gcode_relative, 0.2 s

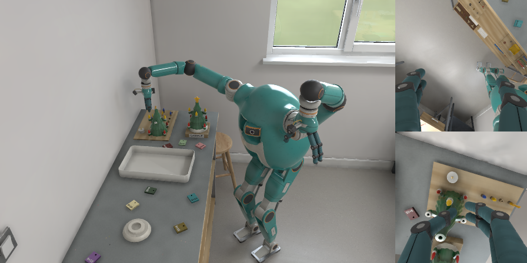R 477 -548 158, -1 -3 -100, -37 -93 4, 14, tips 0 -16 145, 12 15 147, -12 15 147. L 358 513 434, 0 0 -100, 0 -100 0, 126, tips 0 75 145, 12 -74 147, -12 -74 147. Base. Camera 1214 1164 1180, -45 -71 -55, -84 55 -3

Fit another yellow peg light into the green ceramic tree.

T1 G91 G1 X-16.5 Y-26.8 Z-13.3 A0.0 B0.0 C7.2 S14.1
